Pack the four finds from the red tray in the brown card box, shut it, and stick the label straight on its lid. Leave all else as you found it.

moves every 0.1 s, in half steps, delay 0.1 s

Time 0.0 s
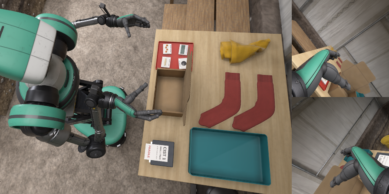C572 R489656296590507542542501409096t515488623i521606624m504606625r487607622l472604602e414724256 L472690402558495418418501442096t515512623i521394624m504394625r487393622l472396602e343714430

hold
Lm500502500
Li498500500m500519499r500511501l500502501
Li496500500m500544485r500542494l502524507
Li495500500m502554462r502563467l506554496
Lm502540457r503550448l507560468
Li498500500m502516470l505537455
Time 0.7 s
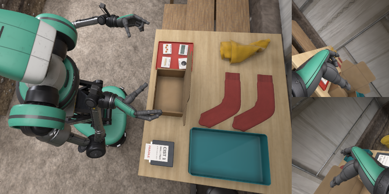C572 R489656296590507542542501409096t515488623i521606624m504606625r487607622l472604602e414724256 L472690402558495418418501442073t515512623i516396624m505453590r489458590l477451597e343714430

Ll501510466
Lm500501494l500500486
Lm500500496r500499495l500499494
R498492500 L500492500m500500497e502502494
R496478500e496480498 L498478500r500500498e503502484
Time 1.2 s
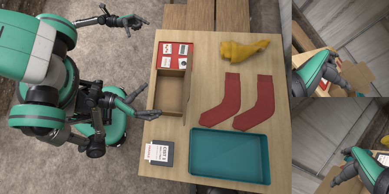C572 R489656296590507542542501409096t515488623i521606624m504606625r487607622l472604602e414724257 L472690402558495418418501442072t515512623i515394624m506456575r490460567l479461560e343714430

R496460500500500498500e490460497 L496460500500500498500r500500499e504492478
R496448500e490448499 L496448498e507482480
R496442500e494444502 L498440498e511476485
R500452500e490448501 L500450500e509474487
R502458500e488452499 L502456502e505470490
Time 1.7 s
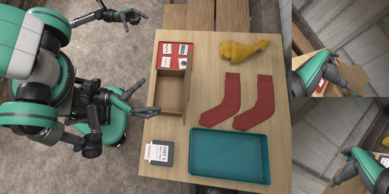C572 R488643296590506542542501409096t515488623i521606624m504606625r487607622l472604602e413712257 L472677402558495418418502442072t515512623i515394624m506456575r490460566l479461560e345710425

R502460498e486454497 L502460500e503468492
R502458498e488452497 L500460500e505468492
R502462500e488454497 L500460500e503468490
R502468500e484456495 L502466500e503468488
R502482500500500502500e479464491 L502480500e501472486
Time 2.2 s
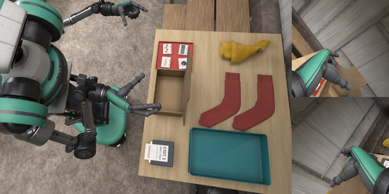C572 R489633296590506542542501409096t515488623i521606624m504606625r487607622l472604602e410700256 L472667402558495418418501442072t515512623i515394624m506456575r490460566l479461560e346702423

R502494500 L502494500500500502500e499488488
hold
R502502500
hold
hold
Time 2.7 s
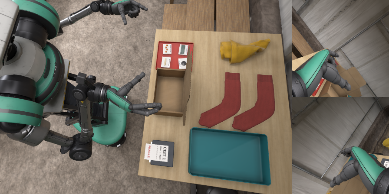C572 R489633296590507542542502409096t515488623i521606624m504606625r487607622l472604602e408697255 L473666402558495418418501442072t515512623i515394624m506456575r490460566l479461560e346700421

B502501499
B508505495
B518510488
B528515481
B535519477
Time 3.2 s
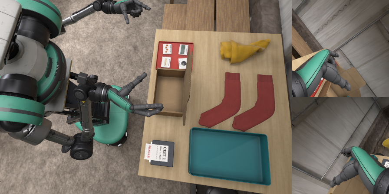C572 R493632295592506539539501408096t515488623i521606624m504606625r487607622l472604602e412697257 L480666401555495417417501445072t515512623i515394624m506456575r490460566l479461560e355700425

B537521476
B535520477
B530516480
B521512486
B510506493
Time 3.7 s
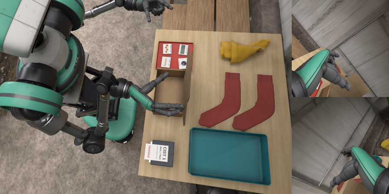C572 R509633294594507532532501405096t515488623i521606624m504606625r487607622l472604602e423697262 L503667401549495413413500451072t515512623i515394624m506456575r490460566l479461560e379700434

hold
hold
hold
hold
hold
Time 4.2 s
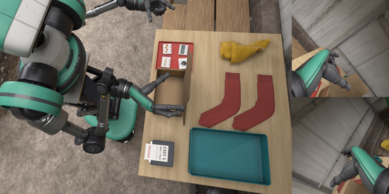C572 R508632294594507532532501405096t515488623i521606624m504606625r487607622l472604602e423697262 L503666401548495413413501451072t515512623i515394624m506456575r490460566l479461560e380700434

hold
hold
hold
L501514504506504501500t500496501i500504501
L505532507515508503500t500490501i500509501
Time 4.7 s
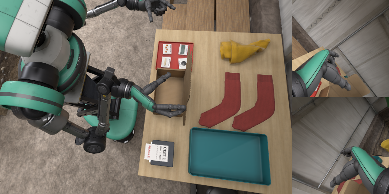C572 R508632294594507532532501405096t515488623i521606624m504606625r487607622l472604602e423697262 L503667401548497412412501452070t515511623i515396624m506456575r490460566l479461560e380700435

L510552512521512506500t500489501i500511501
L511564516528514507500t500494500
L511572518532516507500t500495500i500505500
L511574516532518507500t500494501i500506501m500500499
L513574516532518509500t500484501i500516501m500500497r500499498l500500498
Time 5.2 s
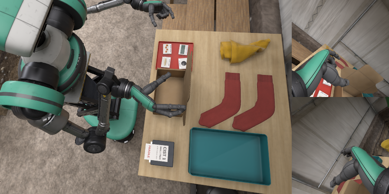C572 R508632294594507532532501405096t515488623i521606624m504606625r487607622l472604602e423697262 L506684405535520409406506465051t515498625i515409625m506456574r490460566l479461560e384696441

L513574516532518509500t500499500i499500500m500501500r500499500l501500500
L513574516534516508500m500500501
R500500500 L513574516534516508500i500492499r500500501l500500501
L513574516532516509500
L511574514532518509500
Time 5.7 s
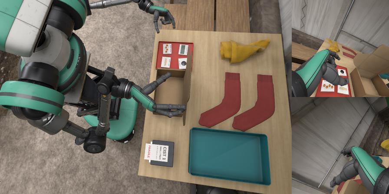C572 R509632294594507532532501405096t515488623i521606624m504606625r487607622l472604602e423697262 L508705409519548414402506482049t515497625i515409625m506456574r490459566l479461560e392693447

L511574514532518509500
L513574514534516506500
L513572514532516507500
L513570514532516507500
L510556510525512506500
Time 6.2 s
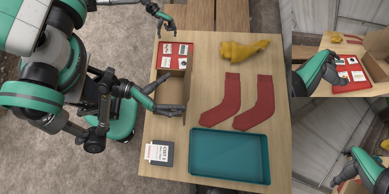C572 R509632294594507532532501405096t515488623i521606624m504606625r487607622l472604602e423697262 L511725413502571429400502499050t515497625i515409625m506456574r490459566l479461560e402690451

L505540507519508505500
L503520504
L500506502504502501500
hold
hold
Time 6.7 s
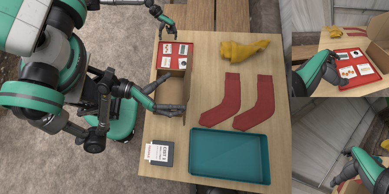C572 R509632294594507532532501405096t515488623i521606624m504606625r487607622l472604602e423697262 L512731414498577436400500504050t515497625i515409625m506456574r490459566l479461560e405689452

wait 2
L498508490
L498520478
L498532468
L498538466
L497538472
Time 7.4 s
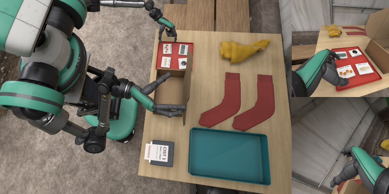C572 R509632294594507532532501405096t515488623i521606624m504606625r487607622l472604602e423697262 L511736410498577436400500504050t515497625i515409625m506456574r490459566l479461560e405692449

L499534482
L498530490
L499526494
L499516496
hold
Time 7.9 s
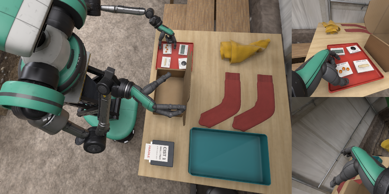C572 R509632294594507532532501405096t515488623i521606624m504606625r487607622l472604602e423697262 L511744406498577436400500504050t515497625i515409625m506456574r490459566l479461560e405695446

hold
Lt500498500i500504500
Lt500492500i500509500
Lt500489500i500513500
Lt500489500i500511500
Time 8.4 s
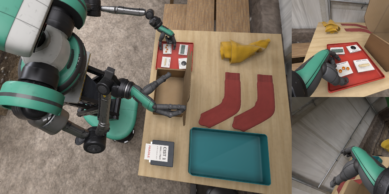C572 R509632294594507532532501405096t515488623i521606624m504606625r487607622l472604602e423697262 L511744406498577436400500503038t515491625i515418625m506456574r490459566l479461560e405695446

Lt500492500i500505500
Lt500500499
Lt500495499i501508499m500500498r500500498l500500498
Lt500489499i501514498m500500497r500500497l501500497
Lt501486499i501514498m500500497
Lt501484498i501515498m500500497r500500497l501499497
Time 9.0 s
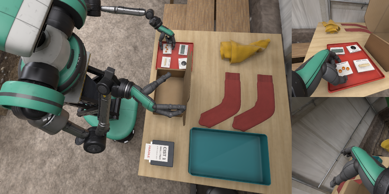C572 R509632294594507532532501405096t515488623i521606624m504606625r487607622l472604602e423697262 L511744406498577436400500503033t515488624i515423625m506456572r490459564l479461558e405695446

Lm500500497r500500497
Lm500500497l500500498
Lm500500497r500500497l500500498
hold
Lm500500497r500499497l500499498
L500496500
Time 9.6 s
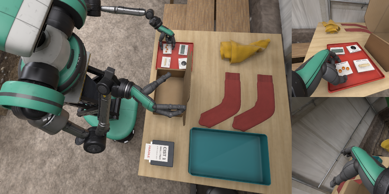C572 R509632294594507532532501405096t515488623i521606624m504606625r487607622l472604602e423697262 L511744406498577436400500503033t515487624i515422625m506456566r491459559l479460553e405695446

L500480500m500500497r499499498l500499498
L499464496
L498450480e501482518
L499444460500502500500m500499499r500499499l500499499e505484517
L500438433502504500500
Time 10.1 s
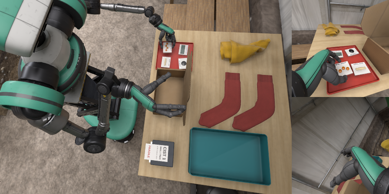C572 R509632294594507532532501405096t515488623i521606624m504606625r487607622l472604602e423697262 L511735402498577436400500504033t515487624i515422625m506456563r490458557l478459551e405692449

L500436411
L502434400502504500500
L500436398
L500442396502504500500
L499448392
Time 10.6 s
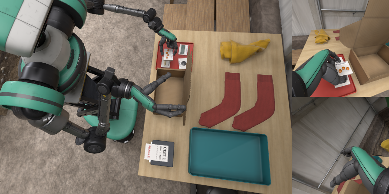C572 R509632294594507532532501405096t515488623i521606624m504606625r487607622l472604602e424697262 L511719377496578438400500507033t515487624i515422625m506455563r490458556l478458551e413693446

L501458390502504500500
L500468386
L500480384502504500500
L499490382
L499500382502502498500
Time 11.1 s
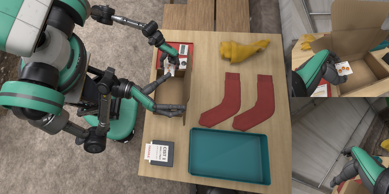C572 R509632294594507532532501405096t515488623i521606624m504606625r487607622l472604602e424697262 L511712347494579439400500510033t515487624i515422625m506455563r490458556l478458551e426700430

L497508383502502498500
L498512389502504500500
L498514399502502500500
L498512423
L499508447502500498500
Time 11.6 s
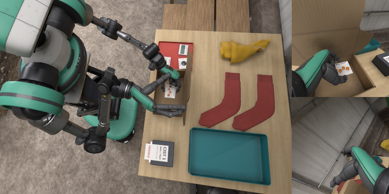C572 R509632294594507532532502405096t515488623i521606624m504606625r487607622l472604602e424697262 L511715320493580441401500512033t515487624i515422625m506455563r490458556l478458551e434704411

L500504476
L499500492
hold
hold
L500516500
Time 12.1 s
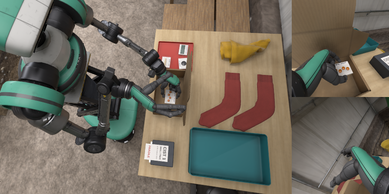C572 R509632294594507532532501405096t515488623i521606624m504606625r487607622l472604602e424697262 L511716317493581441401501512033t515487624i515422625m506455563r490458556l478458551e434704408

L498538500
L498560500502500502500
L496574501
L498580500502500500500
L498578500
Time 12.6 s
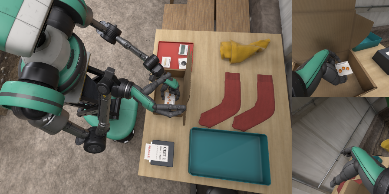C572 R509632294594507532532501405096t515488623i521606624m504606625r487607622l472604602e423697262 L511731317493582443401500512033t515487624i515422625m506455563r490458556l478458551e430706408

L500562500
L498548500
L498536500
L500528500t501489499i502512498r500499500
L502514500t500496500i500504500r500499500
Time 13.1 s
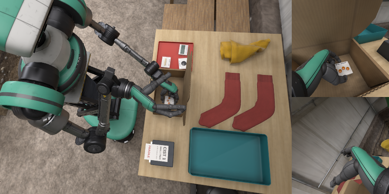C572 R509632294594507532532501405096t515488623i521606624m504606625r487607622l472604602e423697262 L510743317493582443401500512033t515487624i515422625m506455563r490458556l478458551e428707407

Lt500501500i500499500r500501500
Lt500501500r500501500
Lt500502500i500498500
Lt500502500i500498500
Lt500505500i500494500m500501502r500500501l500501501
Lt500510500i500489500m500501505r500502503
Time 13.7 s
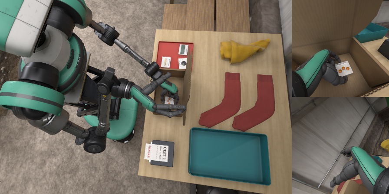C572 R509632294594507532532501405096t515488623i521606624m504606625r487607622l472604602e424697262 L510744317493582443401500512039t515491624i515418625m506455563r490458556l478458551e428707407

Lt500507500m500502507r500501506l501502505
Lm500501507l501501503
Lm500500506r500500503l501501506
Lr500500502
Lr500500502l500501504
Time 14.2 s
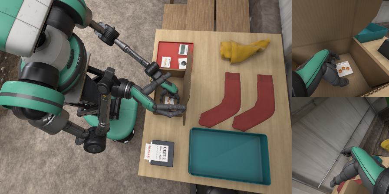C572 R509632294594507532532501405096t515488623i521606624m504606625r487607622l472604602e423697262 L510744317493582443401500512050t515498624i515409625m506457573r490460563l479461558e428707407

Lm500500501r500500502
Lr500500502
Lr500500502
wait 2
L498482500
L498462502t500499500i500501500
L498438513
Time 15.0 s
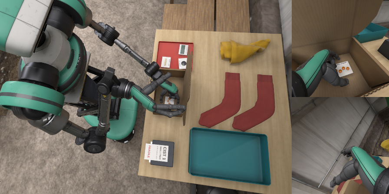C572 R509632294594507532532501405096t515488623i521606624m504606625r487607622l472604602e423697262 L510742317493582443401500512050t515498624i515409625m506457574r490460566l478461560e428707407

L497426529e510488533
L496426558496502501500
L495434586494502501500
L496446604494502501500
L502454611494502499500
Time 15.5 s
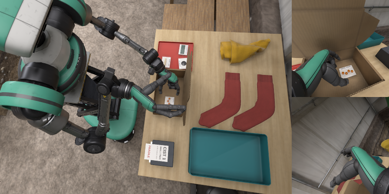C572 R509632294594507532532502405096t515488623i521606624m504606625r487607622l472604602e423697262 L510724331493580441401501512049t515497624i515410625m506457574r490460566l479461560e427703422

L506468615492502499500
L507478617492502501500
L507492619492502503500
L505506619492502503500
L502524615492502503500
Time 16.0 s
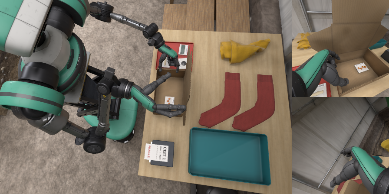C572 R509632294594507532532501405096t515488623i521606624m504606625r487607622l472604602e423697262 L511718361492576436401501514049t515497624i515410625m506457574r490460566l479461560e419693444

L500536612492502501500
L498546600494502503500
L497550586494502503500
L499542563
L499530541
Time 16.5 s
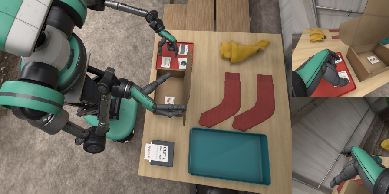C572 R509632294594507532532501405096t515488623i521606624m504606625r487607622l472604602e423697262 L510728386490572432401500515049t515497624i515410625m506457574r490460566l479461560e412688451

L499514518
hold
L500500500
hold
L500502498498500500500
L498510490
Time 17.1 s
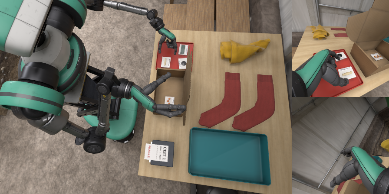C572 R509632294594507532532501405096t515488623i521606624m504606625r487607622l472604602e423697262 L510731390489572432401500515049t515497624i515410625m506457574r490460566l479461560e411689451

L497520482
L495530472
L494536468500502500500
L495536474
L497534484
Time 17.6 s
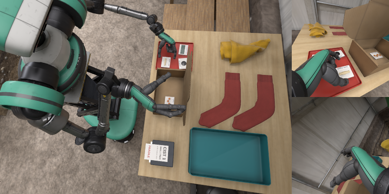C572 R509632294594507532532501405096t515488623i521606624m504606625r487607622l472604602e423697262 L509738384489571431401500516049t515497624i515410625m506457574r490460566l479461560e412693447

L498530490
L499524492
L499514496
hold
hold
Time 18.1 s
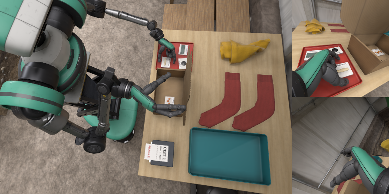C572 R509632294594507532532501405096t515488623i521606624m504606625r487607622l472604602e423697262 L509744382489571431401500516049t515497624i515410625m506457574r490460566l479461560e412695444

Lt500496500i500503500
Lt500491500i500508500
Lt500487500i500512500
Lt500493500i500507500
Lt501496500i501504500m500500499r500500499l500500499
Lt501492499i501508499m500500497r500500497l501499498
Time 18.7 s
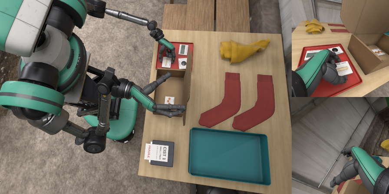C572 R509632294594507532532501405096t515488623i521606624m504606625r487607622l472604602e423697262 L509744382489571431401500516034t515487624i515419625m506457574r490460565l478461559e412695445

Lt501486499i501514499l501500497
Lm500500497r500500497l501499497
Lt500485498i501515498m500500497r500500497
Lm500500497r500500497l500500498
Lt501485498m500500497r500500497l500500498
Lm500500497l500500498
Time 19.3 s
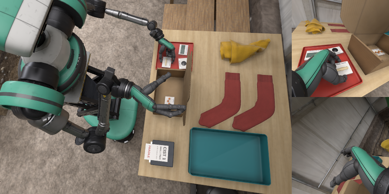C572 R509632294594507532532501405096t515488623i521606624m504606625r487607622l472604602e423697262 L509744382489571431401500516032t515486624i515421625m506457567r490460560l479460554e412695445

Lm500500497r500499497l500499498
hold
Lm500499497l500499498
L500496500r499499498
L500482500
L500464498
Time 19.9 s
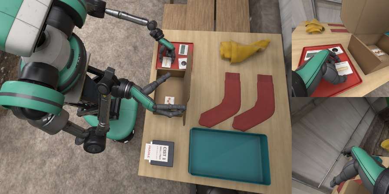C572 R509632294594507532532501405096t515488623i521606624m504606625r487607622l472604602e423697262 L509743382489571431401500516032t515486624i515421625m506456563r490458556l478459551e412694445

L501446494
L501432486
L503416473500498500500
L504408457502498500500
L507412436
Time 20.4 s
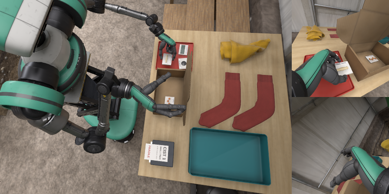C572 R509632294594507532532501405096t515488623i521606624m504606625r487607622l472604602e423697262 L510724377490572431401500515032t515486624i515421625m506456563r490458556l478459551e414690449

L506424418
L503446404500498500500
L501466394502498498500
L500484388502498498500
L500496386502498500500
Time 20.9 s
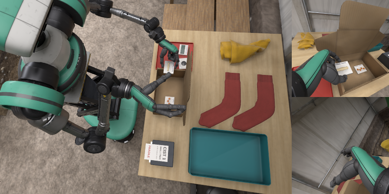C572 R509632294594507532532501405096t515488623i521606624m504606625r487607622l472604602e423697262 L511712352491573432401501514032t515486624i515421625m506456563r490458556l478459551e425695439

L500508386502498500500
L500512386502498500500
L499512392502498500500
L501510402504500499500
L501506427
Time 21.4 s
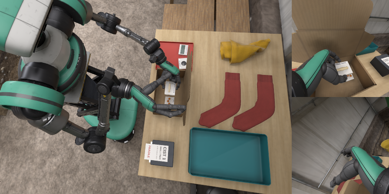C572 R509632294594507532532502405096t515488623i521606624m504606625r487607622l472604602e423697262 L511715324491575434401500513032t515486624i515421625m506456563r490458556l478459551e433702418

L499502451
L498500478500498500500
L499500492
hold
hold
L498514500502500500500
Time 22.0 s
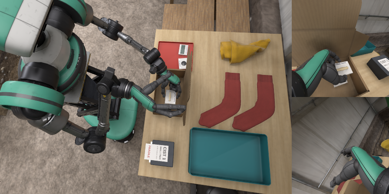C572 R509632294594507532532501405096t515488623i521606624m504606625r487607622l472604602e423697262 L511715317491575435401500513032t515486624i515421625m506456563r490458556l478459551e434703412

L498532500
L496552499502500500500
L496564499
L498570500502500500500
L500566500
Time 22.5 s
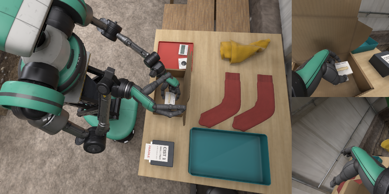C572 R509632294594507532532501405096t515488623i521606624m504606625r487607622l472604602e423697262 L511727317491576436401500513032t515486624i515421625m506456563r490458556l478459551e431705412

L500552500
L498540500
L500528500
L500524500t500488499i501511499r500499500
L500514502t500496500i500504500
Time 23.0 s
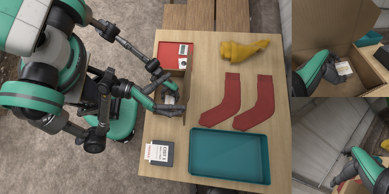C572 R509632294594507532532501405096t515488623i521606624m504606625r487607622l472604602e423697262 L511739317491576436401500513032t515486624i515421625m506456563r490458556l478459551e429706411

Lt500501500i500499500r500501500
Lt500501500i500499500r500501500
Lt500502500i500498500
Lt500502500i500498500
Lt500505500i500495500m500500502r500500501l500500501
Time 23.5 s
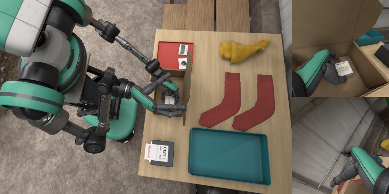C572 R509632294594507532532501405096t515488623i521606624m504606625r487607622l472604602e423697262 L511740317491576436401500513036t514488625i514419626m506456563r490459556l478459551e429706411

Lt500510500i500490500m500501506r500501502l500501504
Lm500502507r500501506l500501503
Lm500501507r500501504l501502505
Li501499500m500500505r500500503l501501504
Lr500500502l501501504
